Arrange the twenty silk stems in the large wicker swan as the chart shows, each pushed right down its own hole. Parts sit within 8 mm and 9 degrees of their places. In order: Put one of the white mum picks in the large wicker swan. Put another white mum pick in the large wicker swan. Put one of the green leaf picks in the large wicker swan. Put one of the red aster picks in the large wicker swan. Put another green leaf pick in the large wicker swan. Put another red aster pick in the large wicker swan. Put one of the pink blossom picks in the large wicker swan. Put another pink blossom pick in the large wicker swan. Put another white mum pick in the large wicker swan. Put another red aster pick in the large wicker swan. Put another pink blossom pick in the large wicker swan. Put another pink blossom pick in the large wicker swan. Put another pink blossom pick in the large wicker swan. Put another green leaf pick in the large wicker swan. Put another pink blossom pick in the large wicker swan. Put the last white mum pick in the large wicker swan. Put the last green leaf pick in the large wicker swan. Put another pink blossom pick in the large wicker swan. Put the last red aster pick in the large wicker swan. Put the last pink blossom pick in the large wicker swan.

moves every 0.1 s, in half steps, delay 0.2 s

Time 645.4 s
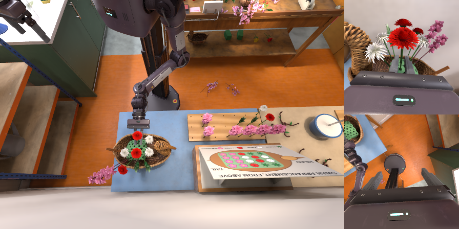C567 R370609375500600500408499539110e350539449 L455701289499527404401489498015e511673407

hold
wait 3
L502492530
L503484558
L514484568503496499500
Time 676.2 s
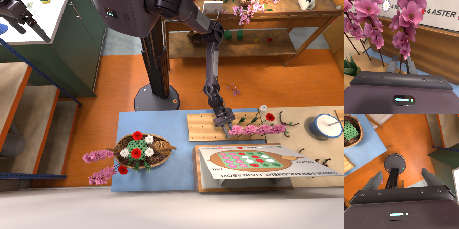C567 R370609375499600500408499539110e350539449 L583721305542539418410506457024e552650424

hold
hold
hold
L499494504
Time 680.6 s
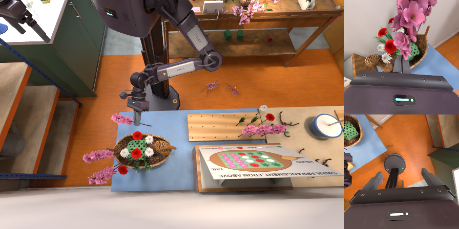C567 R370609375499600500408499539110e350539449 L452685310484563424426544551002e545650381

L396528477493522483500
L405532469491520482500
L416534469491518482500
L439528475493514485500
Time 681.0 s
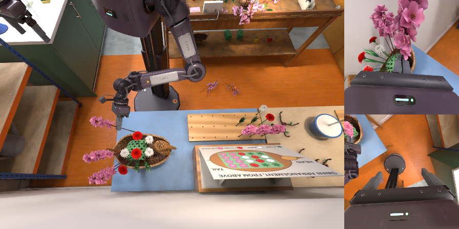C567 R370609375499600500408499539110e350539449 L428690305480562424443556561002e527656371

L462520482493510489500
L484510492496504494500
L496502499
hold
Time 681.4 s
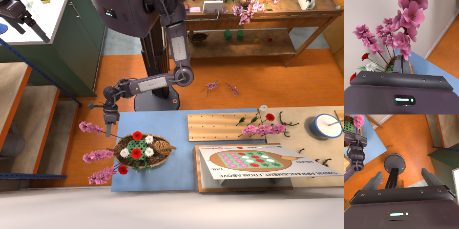C567 R369610375499600500408499539110e350539450 L416696300479560423455565562002e514657365

hold
hold
hold
L504500501
hold
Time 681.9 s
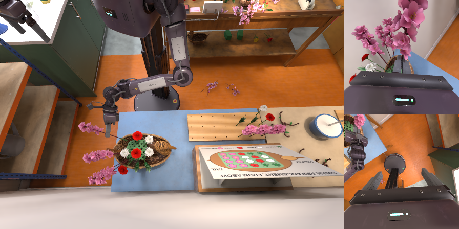C567 R370609375499600500408499539110e350539450 L416696299479560422455565562002e512657365

L504500501
hold
L502498501
hold
L496504492
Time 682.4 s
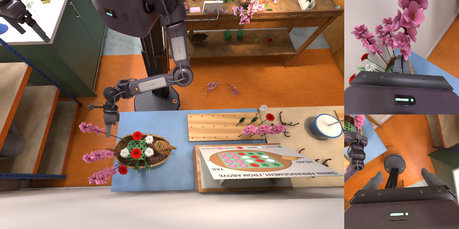C567 R370609375499600500408499539110e350539450 L416696299479560422455565562002e513657365

L489516477499500502500
L487522470
L493522472
L501518479
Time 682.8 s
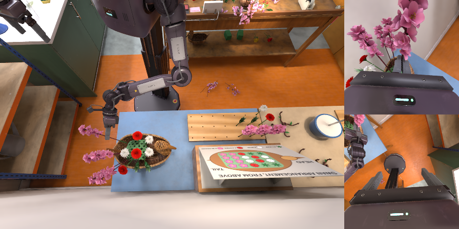C567 R370609376499600500408499539110e350539450 L415699296479559422455565561002e511658366

L508514488
L517516495
L525520496
L529522495
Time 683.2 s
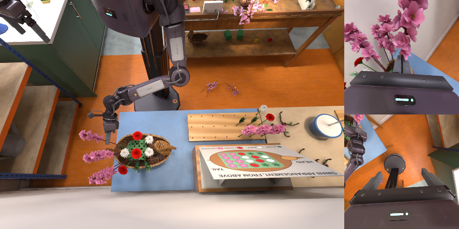C567 R370609375500600500408499539110e350539450 L415703291479559422455565562002e509659366

L534526495
L523520495
hold
hold
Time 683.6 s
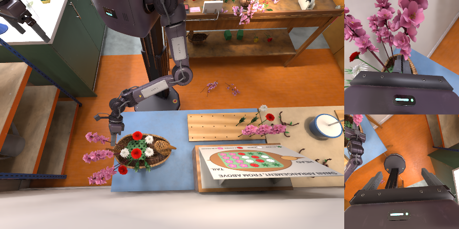C567 R370609376500600500408500539110e350539450 L421708290479559422455565562002e512660368

L501498503
hold
L502498501500500500514
L502498501500500500513
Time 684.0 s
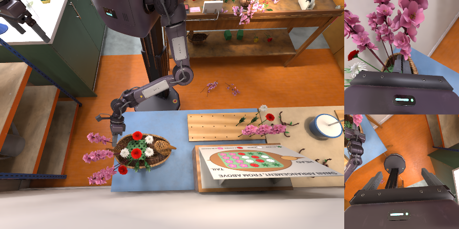C567 R370609375500600500408499539110e350539450 L421709290479559422455565562002e513660369

hold
hold
hold
L501498503
hold
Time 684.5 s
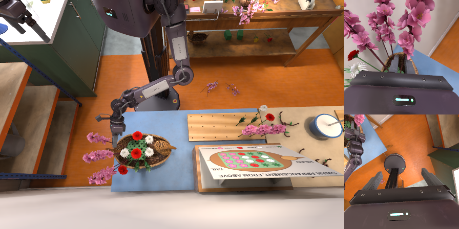C567 R370609375499600500408499539110e350539450 L421709290479559422455565562016e513660369

hold
hold
hold
L508480526e516492497
L516460550e533488497
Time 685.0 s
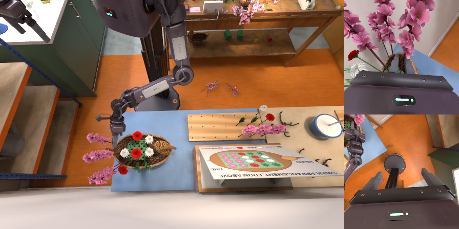C567 R370609375499600500408499539110e350539450 L421709290479559422455565562015e513660369

L528444565e543484498
L539434571502496501509e548478495
L554430563506492502500
L568430547506490502500
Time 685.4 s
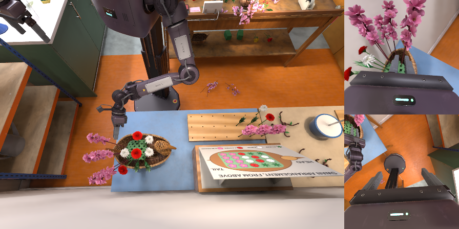C567 R370609375500600500408499539110e350539450 L425700300479559422455564562015e520657368

L583438531508486503500
L595448520509484503500
L602462512507484505500
L604478504505484504500
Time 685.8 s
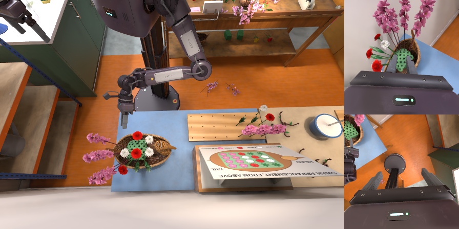C567 R370609375500600500408500539110e350539449 L441686309484563424448560561024e533651369

L608500501502484505500
L608522501501486504500
L601540501496490505500e551480592
L597552502494492504500
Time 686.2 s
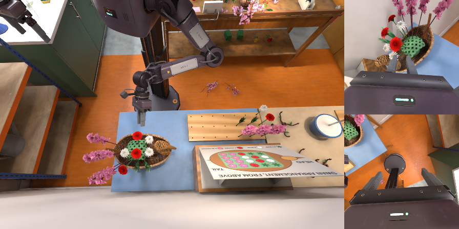C567 R370609375500600500408499539110e350539449 L464683310490566425439555557024e548651388

L594558503494492506500
L589562505494492506500
L586564509494494506500
L585564510493494508500
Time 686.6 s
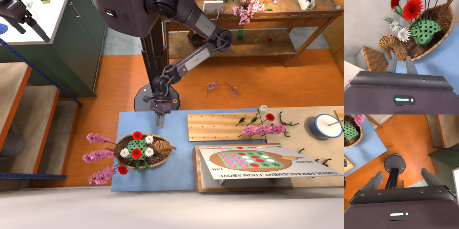C567 R370609375500600500408499539110e350539449 L485695311492562422433554551024e559644405

L587564513492492510500
L588560514492490510500
L588558516492490512500
L589554518493492514500
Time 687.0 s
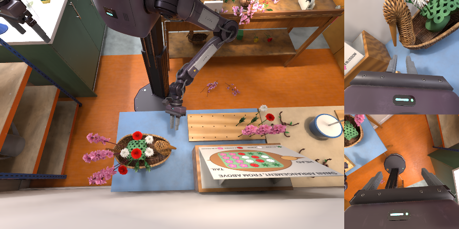C567 R370609375499600500408499539110e350539449 L504710312492558419427552545024e564636413

L592550521493490514500e504490520
L593546524493490514500
L595542526494490517500
L598536530494490517500
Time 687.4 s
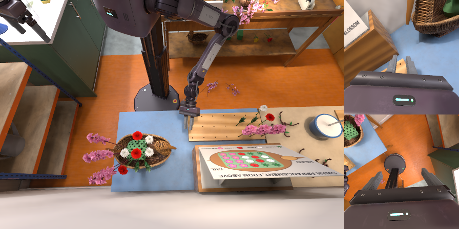C567 R370609375499600500408499539110e350539449 L524722316492552415419546536024e564634418

L597528531493490519500
L598522534495492520500
L600512535495492520500
L601506537497492520500
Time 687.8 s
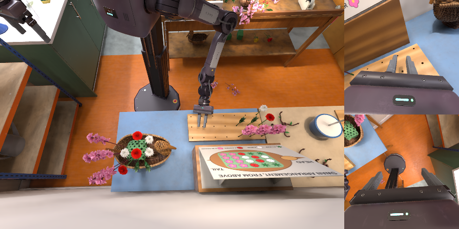C567 R370609375499600500408499539110e350539449 L546729322491547412411535529024e563634424

L602500535497492522500
L603494533497492520500
L604488530500492519500
L603484525500490519500
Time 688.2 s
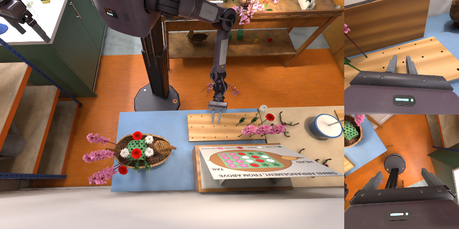C567 R370609375499600500408499539110e350539449 L568731330488543411405521523024e563634428

L600480518500490517500
L593480511504490514500
L576482505505490510500
L552486501504492508500
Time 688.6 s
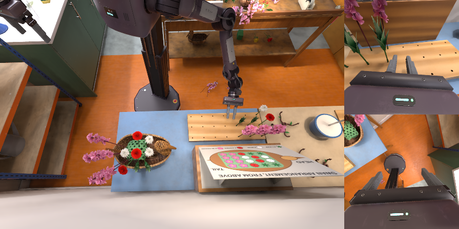C567 R370609375499600500408499539110e350539449 L591727334488542410402507516024e562634429

L527490501
hold
hold
L499498502
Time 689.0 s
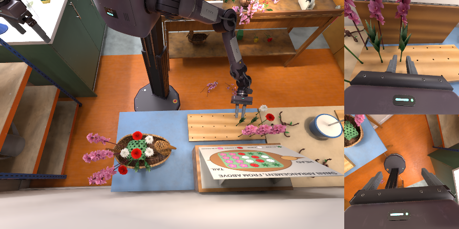C567 R370609375499600500408499539110e350539449 L601725334490544411401502512024e563634426

hold
L498500499
L496508482
L494516462
L493520453
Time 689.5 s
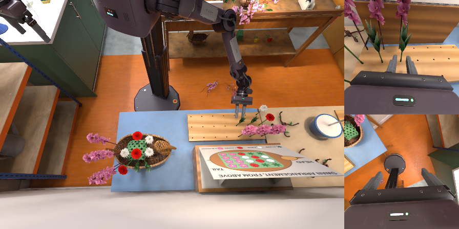C567 R370609375499600500408499539110e350539449 L601726334490544411401502512024e563635426

L493518459
L495510477
L498502495
hold
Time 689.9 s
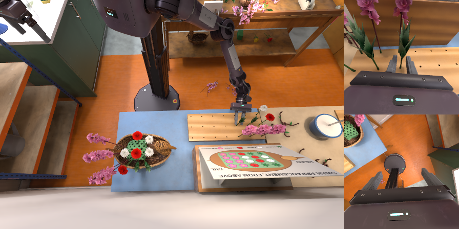C567 R370609375499600500408499539110e350539449 L599730324490544411401502512024e561640418

L499496504500500500476
hold
hold
hold
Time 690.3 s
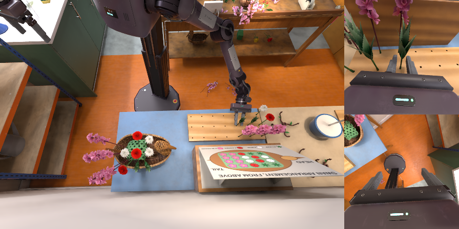C567 R370609376499600500408499539110e350539449 L599730324490544411401502512024e561641417

hold
hold
L499494504
L499482504
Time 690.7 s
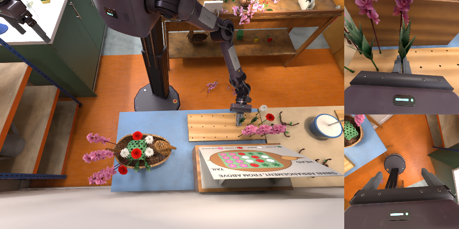C567 R370609375499600500408499539110e350539449 L600730324490544411401502512003e561641417

L499468504
L499454504
L499446504e524450517
L497462501
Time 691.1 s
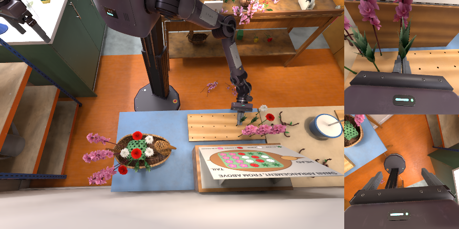C567 R370609375499600500408499539110e350539449 L599726324490544411401502512002e562638419

L497486501
hold
hold
hold
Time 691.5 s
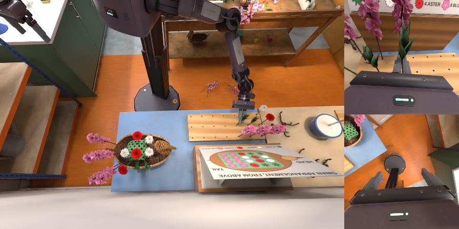C567 R370609375499600500408499539110e350539449 L599720324490544411401502512002e566631422

hold
L498496506
L498494506
hold
hold
